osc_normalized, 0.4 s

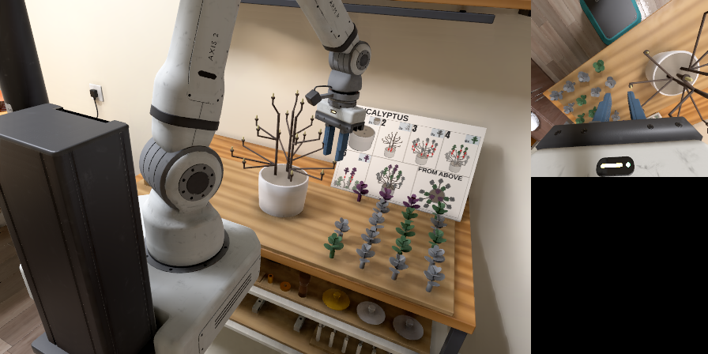R 413 -175 1120, 0 1 -100, 46 89 0, 29. Base. Camera -368 -353 1466, 80 36 -48, 44 -90 5

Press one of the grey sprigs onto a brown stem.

[0.055, -0.232, -0.538, 0.007, 0.010, 0.147, 0.47, 0.000, 0.000, 0.000]
